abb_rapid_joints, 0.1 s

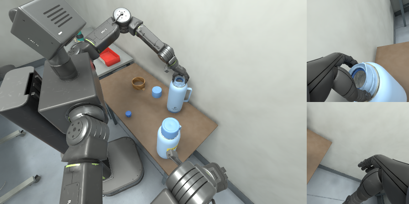R joints -63 71 91 126 87 -81 17, 358 -442 400, 0 0 -100, 100 0 0, 81, tips 13 -10 103, 18 89 104, 3 90 105, -11 90 102, -24 88 86. L joints 112 30 -123 99 75 -39 54, 576 67 284, 0 0 -100, -90 44 0, 63, tips 12 -4 104, 20 -78 105, 6 -79 105, -8 -36 47, -18 -35 43. Torso joints 739. Base. Camera 186 -461 872, 24 58 -78, 93 -38 0
T_ROB_R: MoveAbsJ [-63.4,70.7,90.6,125.9,87.4,-80.5,16.9], vmax, fine, tool0;
T_ROB_R: g_MoveTo 80.6;
T_ROB_R: Set_thumb [12.5,-10.4,103.3];
T_ROB_R: Set_index [17.8,89.0,104.3];
T_ROB_R: Set_middle [3.3,89.6,105.3];
T_ROB_R: Set_ring [-10.5,89.9,102.2];
T_ROB_R: Set_little [-23.7,87.8,85.8];
T_ROB_L: MoveAbsJ [112.3,29.8,-123.4,98.9,75.5,-39.0,53.6], vmax, fine, tool0;
T_ROB_L: g_MoveTo 62.6;
T_ROB_L: Set_thumb [12.4,-3.7,104.5];
T_ROB_L: Set_index [19.8,-78.3,105.4];
T_ROB_L: Set_middle [6.0,-79.5,105.3];
T_ROB_L: Set_ring [-8.4,-35.8,47.1];
T_ROB_L: Set_little [-18.3,-35.1,42.8];
Set_torso [739.0];
Set_base [0.0,0.0,0.0];

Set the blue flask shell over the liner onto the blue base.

T_ROB_R: MoveAbsJ [-63.5,70.9,90.6,125.8,87.4,-80.5,17.0], vmax, fine, tool0;
T_ROB_L: MoveAbsJ [105.7,33.6,-116.2,91.9,99.5,-36.1,5.7], vmax, fine, tool0;
T_ROB_L: g_MoveTo 47.7;
T_ROB_L: Set_thumb [14.4,-39.9,97.6];
T_ROB_L: Set_index [17.8,-56.9,104.4];
T_ROB_L: Set_middle [6.5,-62.5,104.2];
T_ROB_L: Set_ring [-8.5,-35.6,46.9];
T_ROB_L: Set_little [-18.0,-35.1,42.7];
Set_base [0.1,0.0,0.0];
